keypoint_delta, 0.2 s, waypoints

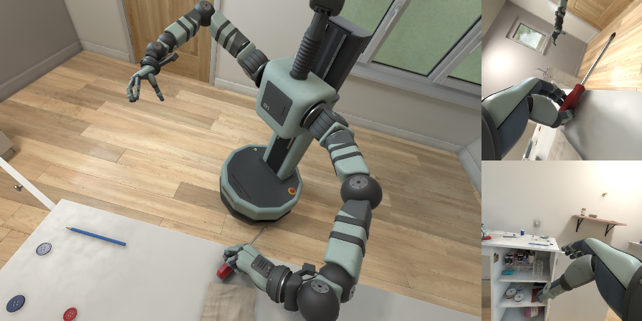R -226 481 606, 37 60 -71, -60 -43 -67, 81, tips 13 -10 103, 18 89 104, 3 90 105, -11 90 102. L 76 548 128, -44 89 9, 64 38 -66, 17, tips 12 -25 104, 19 -55 105, 4 -54 105, -8 -34 53. Camera 1333, 13 78 62, 99 -17 0

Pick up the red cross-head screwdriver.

R500500500500500500500500500 L500499500490494510509505490t503475490i499515495m501514494r500500499
